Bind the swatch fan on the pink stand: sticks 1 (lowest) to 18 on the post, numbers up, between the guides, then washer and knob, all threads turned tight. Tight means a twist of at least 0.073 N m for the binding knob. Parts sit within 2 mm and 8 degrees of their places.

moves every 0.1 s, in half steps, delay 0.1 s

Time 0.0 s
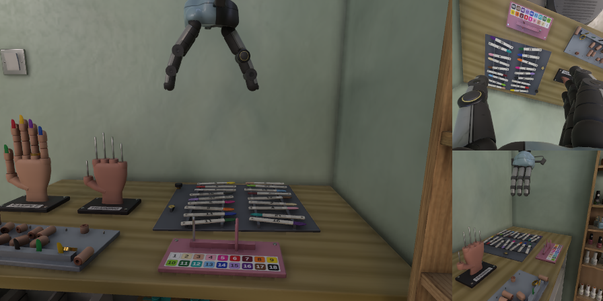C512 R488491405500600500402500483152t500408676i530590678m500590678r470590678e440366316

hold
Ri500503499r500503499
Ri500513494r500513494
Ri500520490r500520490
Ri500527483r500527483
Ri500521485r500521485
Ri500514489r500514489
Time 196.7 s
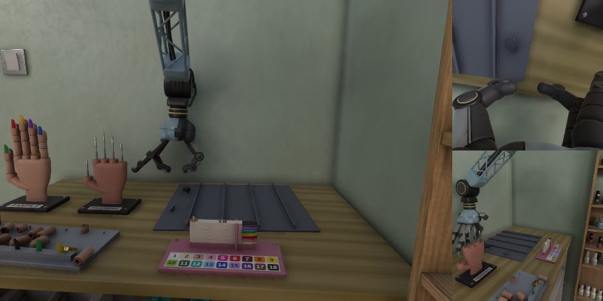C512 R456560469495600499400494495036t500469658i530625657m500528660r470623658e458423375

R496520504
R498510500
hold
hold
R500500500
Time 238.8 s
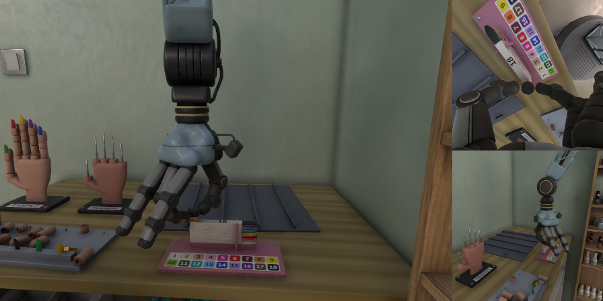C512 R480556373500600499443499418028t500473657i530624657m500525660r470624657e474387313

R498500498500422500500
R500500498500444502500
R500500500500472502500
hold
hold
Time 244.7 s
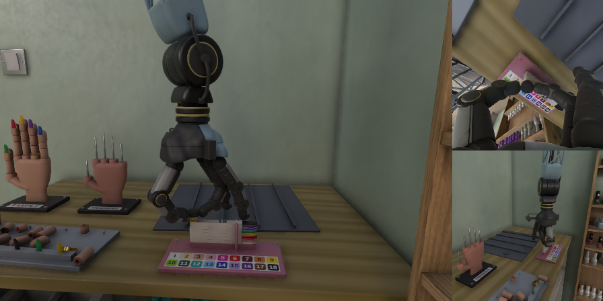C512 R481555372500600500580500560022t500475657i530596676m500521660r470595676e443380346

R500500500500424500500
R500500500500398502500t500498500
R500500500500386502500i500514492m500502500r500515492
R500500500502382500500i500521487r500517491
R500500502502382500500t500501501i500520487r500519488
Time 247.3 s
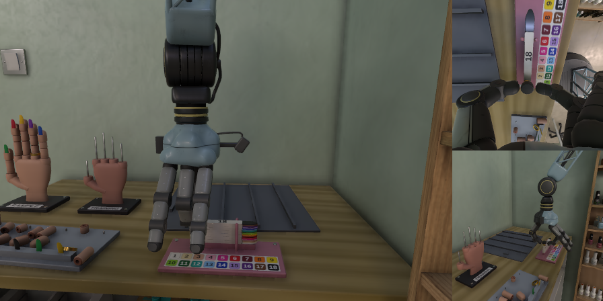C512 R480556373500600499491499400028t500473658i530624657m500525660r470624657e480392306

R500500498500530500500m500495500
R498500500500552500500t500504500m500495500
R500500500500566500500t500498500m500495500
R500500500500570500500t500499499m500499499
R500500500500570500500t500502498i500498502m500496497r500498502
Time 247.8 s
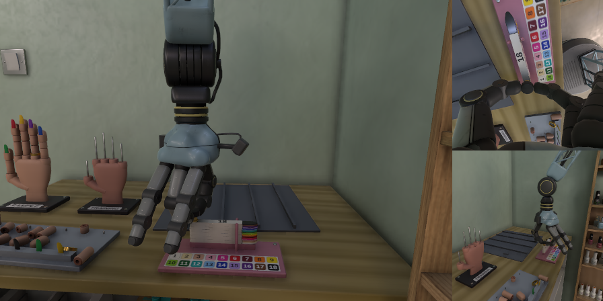C512 R480556373500600499458499409020t500476659i530624657m500520661r470624657e477389310

R502500502500570498500t500505498i500493506m500493496r500495505e478486526
R502500502500570498500t500506498i500493506m500491496r500493506
R502500500500570500500i500492506r500492506
R502500500500570500500t500505498i500492506m500490496r500492506
R502498502500572500500i500492506r500492506
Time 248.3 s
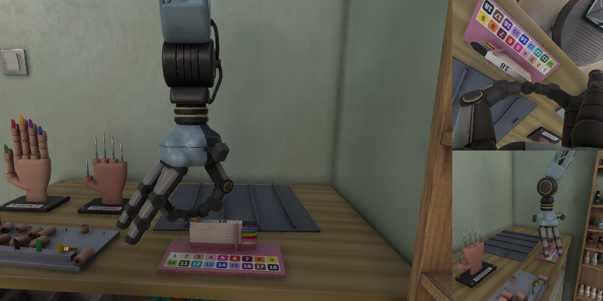C512 R480556373500600500412500452018t500478657i530617663m500519660r470617663e471386317

R502498502500572500500i500492505r500492505
R502500502500570500500i500492505r500492505
R504500502500570500500i500492505r500492505
R504500502500570500500i500492505r500492505
R504500500500570500500i500494503r500492504
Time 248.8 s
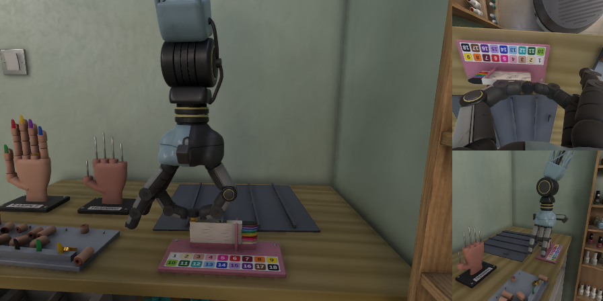C512 R480556373500600500401500514018t500478657i530605672m500520660r470605671e465383324

R504498500498570500500
R504500500498570500500
R504500500500570498500i500497501m500489495r500496501
R504498500500570498500i500496501r500497501
R504500500500572500500
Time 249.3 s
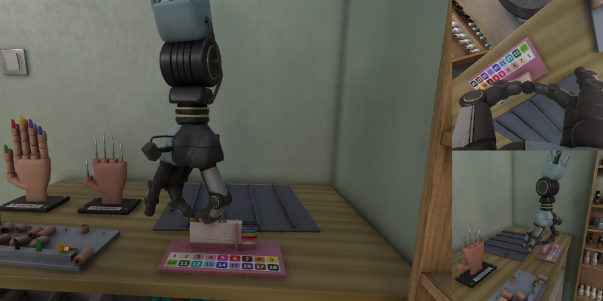C512 R481556373500600500429500570018t500478657i530598675m500520660r470596675e458381331

R504500500500572500500
R504498500500570500500
R504500500498570500500
R504500498498570500500
R504500498500570500500
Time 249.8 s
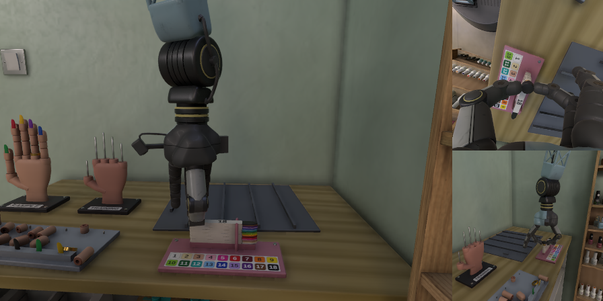C512 R481556373500600500486500599018t500478658i530595676m500519660r470595676e452380337

R504500498500570500500
R504498498500572500500
R504500498500572500500
R504500498500570500500
R502500496500570502500
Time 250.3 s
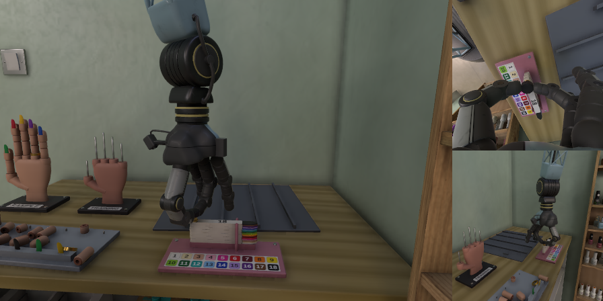C512 R481556373501600500548500588018t500477658i530595676m500519660r470595676e447380343

R502500496500564502500
R502498496500548500500
R502500496500530500500
R502500498500514500500
hold
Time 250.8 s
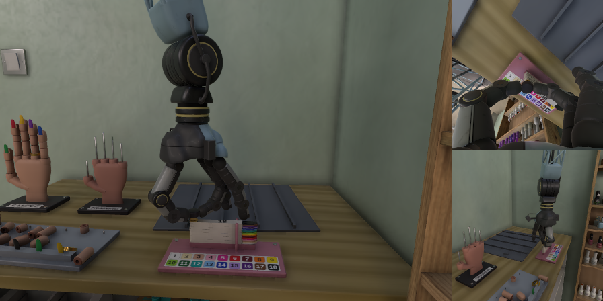C512 R481556373500600500584500555018t500477658i530595676m500519660r470595676e443380347

hold
R500500500500500500500
hold
hold
hold
R500500500500500500500
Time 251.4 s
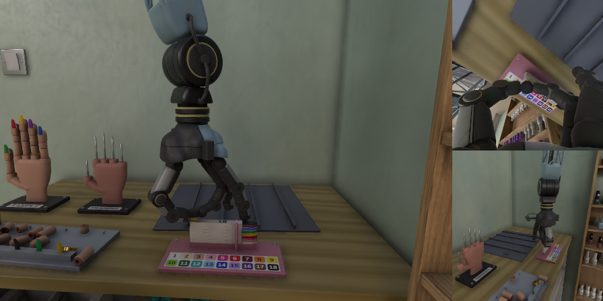C512 R481556373500600500585500553018t500477658i530595676m500518660r470595676e442380347

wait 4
R500500498500498500500t500503499m500495498
R502498496500494500500t500501500m500499500
Rt500499500m500501500
R502500496500496502500
R500500496500492502500t500499499m500500499
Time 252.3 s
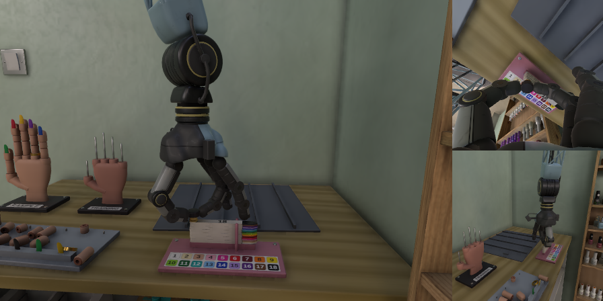C512 R481555373500600500584500555021t500476658i530595676m500520661r470595676e442380347

R500500498500484500500t500499499m500501499
R500500498500454500500t500495500i500502499m500504500r500502499
R500500500500422500500t500496500m500505500
R502500500500398500500t500498500m500503500
R500500500500388500500i500512494r500512494
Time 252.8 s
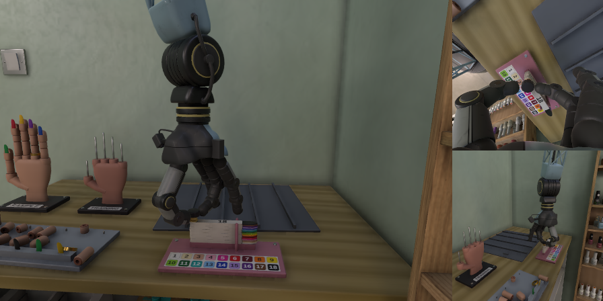C512 R481556372500600500555500584028t500472658i530596675m500524660r470596675e446380344

R500500500500384502500i500516491r500520489
R500500500500382502500i500520488r500520488
R500500502502382502500i500517489r500515489
R500500502502382500500i500512491r500510492
R500500500500382500500
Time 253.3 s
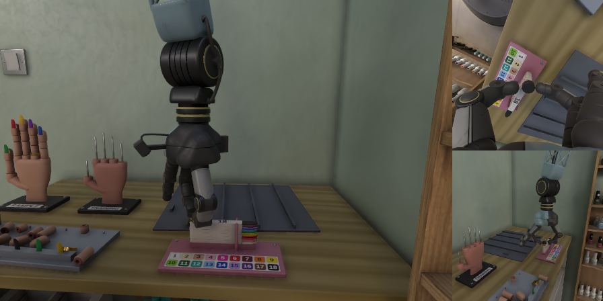C512 R481556373500600500454500589029t500472657i530620661m500525660r470619662e455380335

R500500502500382500500i500503497r500504497
R500500502500382502500i500502498
R500500500500384502500
R498500500500386502500
R498500500500386500500
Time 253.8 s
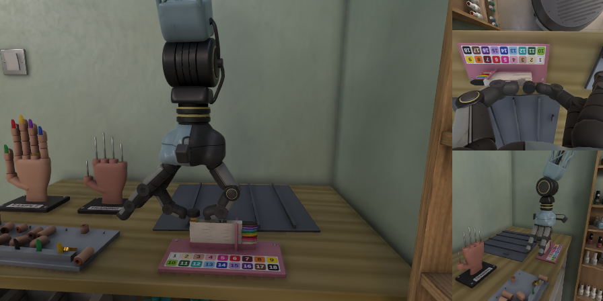C512 R481556373500600499400500492029t500472657i530624657m500525660r470624658e467384322

R498500500502390500500
R498500498500392502500r500501499
R498500498500396502500
R500500500500400500500
R498500500502408500500e536524458
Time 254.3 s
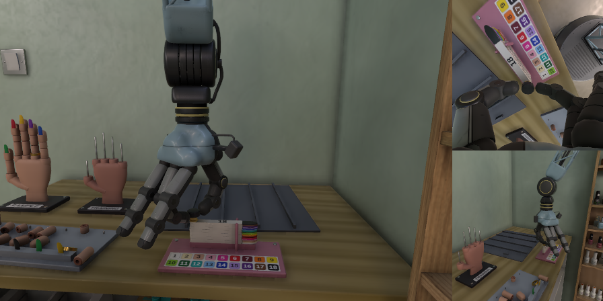C512 R480556373500600499443499418029t500472657i530624657m500525660r470623658e475388313

R498500500500422502500
R500500498500444502500r500502498
R500500500500472500500
hold
hold
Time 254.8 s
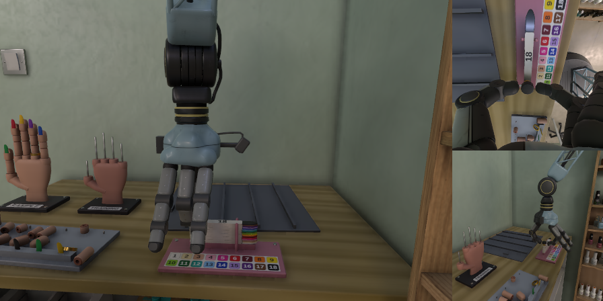C512 R480556373500600499491499400029t500472657i530624657m500525660r470623659e481392305

hold
R500500500500512500500t500503500m500497500r500502498
R500500498500526500500t500505500m500495500
R500500500500546500500m500495500
R498500500500560500500t500504500m500495500
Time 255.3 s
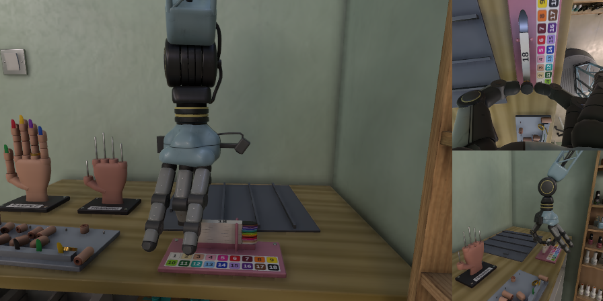C512 R480556372500600499479499402023t500475657i530624657m500521660r470622659e480392306

R500500500500570500500t500498500m500495500
R500500500500572500500t500500499i500499501m500497498r500502498
R500500500500570498500t500502498i500494505m500494496r500499501
R502500502500570498500t500505498i500493506m500491495r500494504
R502498502500570500500i500492506r500492506
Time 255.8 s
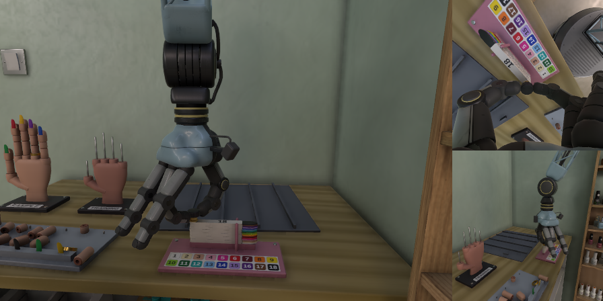C512 R480556372500600500426500433020t500476657i530621660m500519660r470621661e474387314

R502498502500570500500t500505499i500492506m500490496r500492506
R502500502500570500500i500492506r500492505
R502498502500570500500i500492505r500492505
R504500502500570500500t500504498i500492505r500492505
R504500502500570500500i500492505r500492505
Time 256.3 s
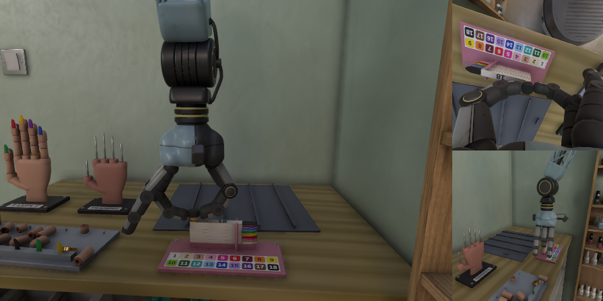C512 R480556373500600500400500491018t500478657i530609669m500519660r470608670e467384321

R504500502498570500500i500492505r500492505
R504500502498572500500i500492504m500489495r500494503
R504500502500572500500i500493504
R504498502500570498500i500494503r500498501
R504498500500570498500r500497501
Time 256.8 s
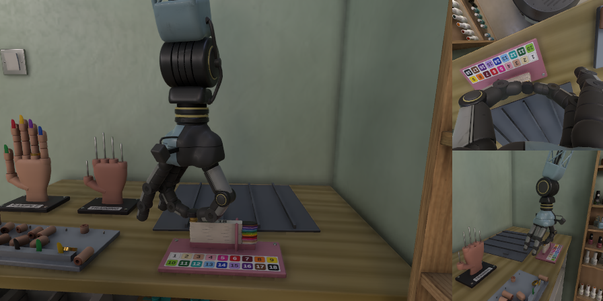C512 R480556373500600500415500553018t500478657i530598675m500520660r470598675e461381328

R504500500500570500500
R506500500500570500500
R506500500498570500500
R504498500498572500500r500499500
R504498500500572500500
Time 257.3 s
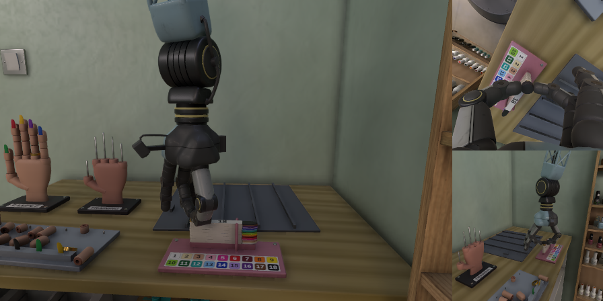C512 R481556373500600499463501593018t500478657i530595676m500519660r470595676e455380335

R506500498500570500500
R504500498500570500500
R504500498500572500500
R504498498500568500500
R498500500500476500500
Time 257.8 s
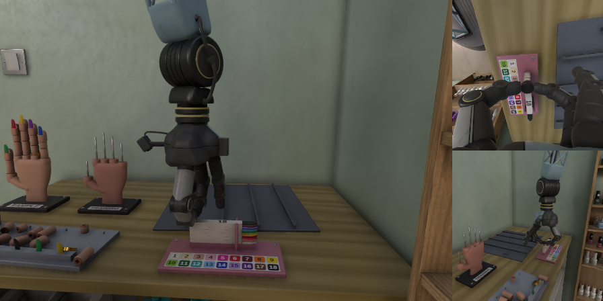C512 R481556373500600500526500597018t500477657i530595676m500519660r470594676e449380340

hold
hold
hold
hold
R498500498500510500500t500506498m500490495
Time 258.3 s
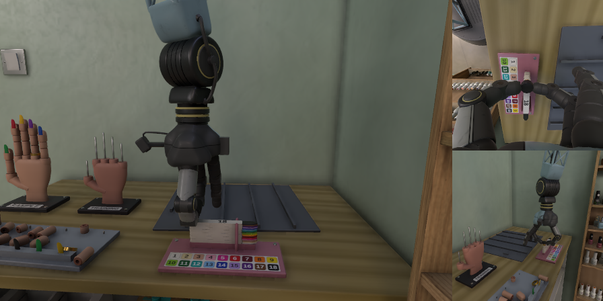C512 R481556373500600500510500600018t500477657i530595676m500518660r470594676e450380339

R498500498500518500500m500489495
R498500498500520500500m500489494
R498500500500514500500
R498500500498508500500
hold
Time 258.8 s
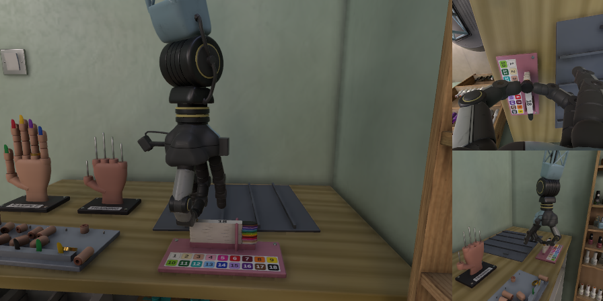C512 R481556373501600500522500597017t500477657i530595676m500518660r470594676e449380340

hold
R498500498500510500500
R498500498500520500500
R498500500500522500500
R498500500500516500500
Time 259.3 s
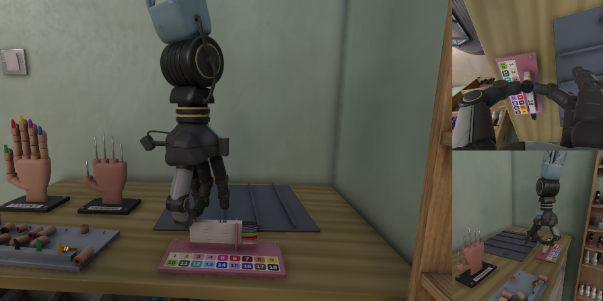C512 R481556373500600499531500595017t500477657i530595676m500518660r470594676e448380341

R498500500500508500500
R496500500500504500500
hold
hold
R500500500500500500500
hold
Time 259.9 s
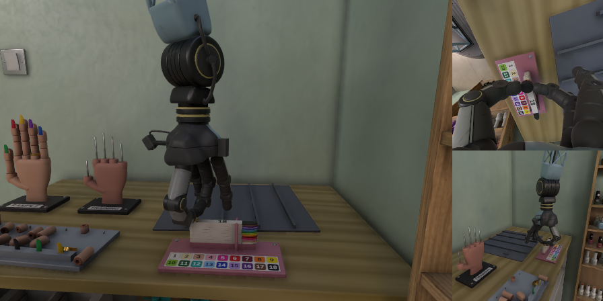C512 R481556373500600500536500593017t500477657i530595676m500518660r470594676e448380342

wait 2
Rt500504498m500493497
Rt500501500m500499500
Rt500499500m500501500
hold
Rt500499500
Rt500499500m500501500
Rt500495500m500504500
Rt500491500i500513493m500510500r500513493
Rt500488501i500517491m500511500r500517491
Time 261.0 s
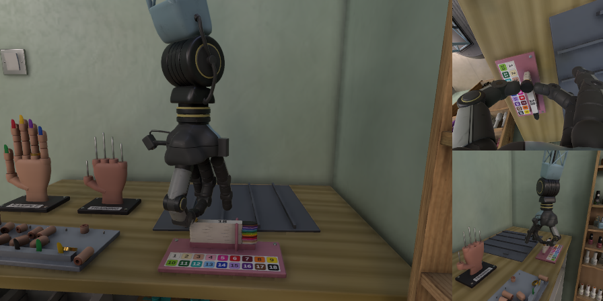C512 R481556373500600500536500593025t500473658i530595676m500522660r470595676e448380342

Rt500494500i500520487r500521488
Ri500515489r500517488
Ri500512490m500501500r500513490
R500492500i500508493
R498474500i500505496
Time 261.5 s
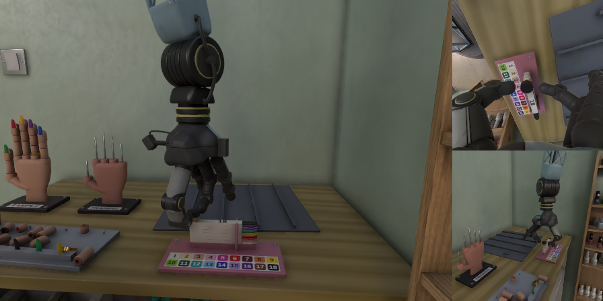C512 R481556373500600500536500593042t500466657i530621660m500532660r470621659e448379342

R496452498i500503498r500502498
R496428498
R496410496
R494400492
R490400486
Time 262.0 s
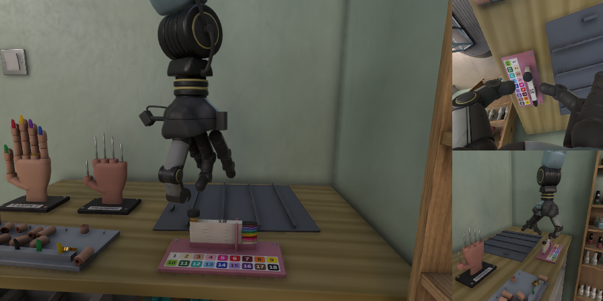C512 R480539372500600500536500593042t500466658i530625657m500532660r470624657e436368331

R484406480
R480420476
R480438476
R482458478
R488476486
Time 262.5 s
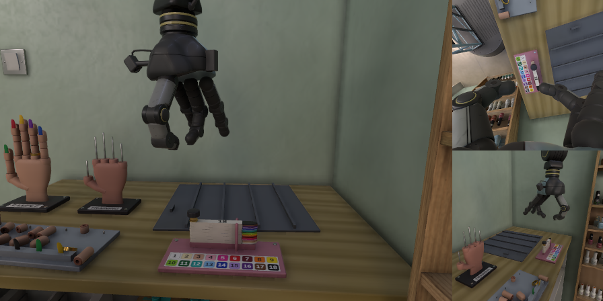C512 R476518367501600500536500593042t500466658i530625657m500532660r470624657e423357317

R492488492
R496494496
hold
hold
hold
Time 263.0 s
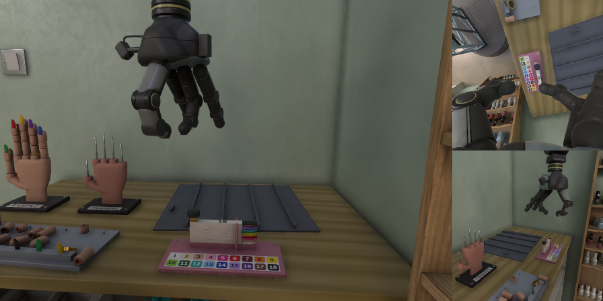C512 R474516365500600500536500593042t500466658i530625657m500532660r470624657e421356315

hold
hold
hold
hold
hold
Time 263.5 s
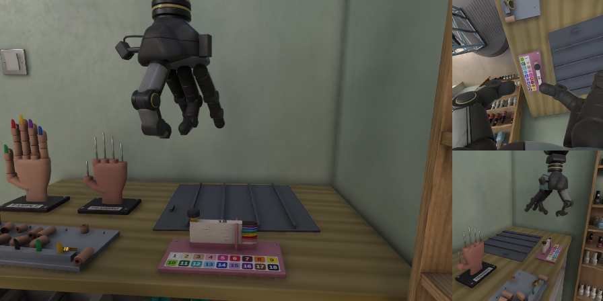C512 R474516365500600500536500593042t500466658i530625657m500532660r470624657e421356316

hold
hold
hold
hold
hold
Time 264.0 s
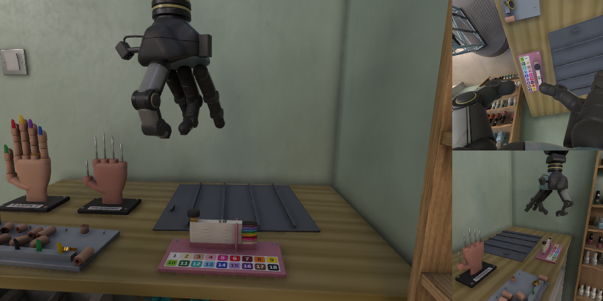C512 R474516365500600500536500593042t500466658i530625657m500532660r470624657e421356316

done
